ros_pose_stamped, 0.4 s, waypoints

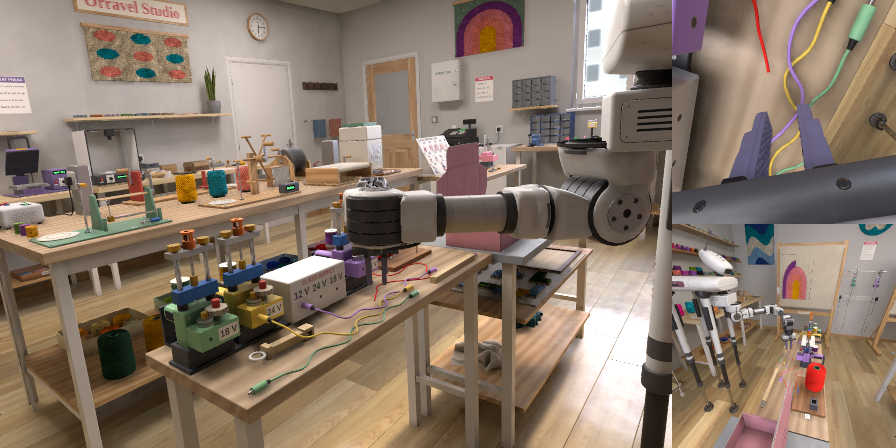R 702 -167 71, 3 -5 -100, -94 -33 -1, 24. Camera 288 826 445, 45 -87 -21, -89 -45 -7
pose: {position: {x: 0.7019, y: -0.1666, z: 0.0711}, orientation: {x: 0.814, y: -0.579, z: 0.027, w: 0.014}}
gripper: {position: 0.0243}

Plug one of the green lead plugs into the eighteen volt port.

pose: {position: {x: 0.6417, y: -0.2443, z: 0.0616}, orientation: {x: 0.645, y: -0.764, z: 0.023, w: 0.018}}
